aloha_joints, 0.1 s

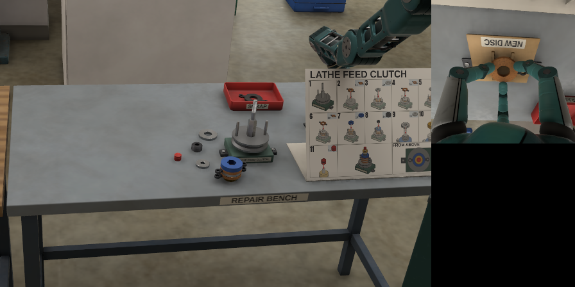R joints 42 38 39 -35 -97 -60, 374 -352 40, 0 0 -100, 94 34 0, 42, tips 0 -26 151, 27 15 152, -26 15 152. Torso joints 825. Base. Camera -338 1473 1087, 44 -72 -53, -82 -57 9
[0.737, 0.670, 0.675, -0.609, -1.693, -1.048, 0.28, 0.000, -0.026, 0.151, 0.027, 0.015, 0.152, -0.026, 0.015, 0.152, 0.825, 0.000, 0.000, 0.000]

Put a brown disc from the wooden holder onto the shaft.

[0.737, 0.635, 0.814, -0.620, -1.777, -1.106, 0.18, 0.000, -0.019, 0.149, 0.013, 0.008, 0.147, -0.014, 0.008, 0.146, 0.825, 0.000, 0.000, 0.000]
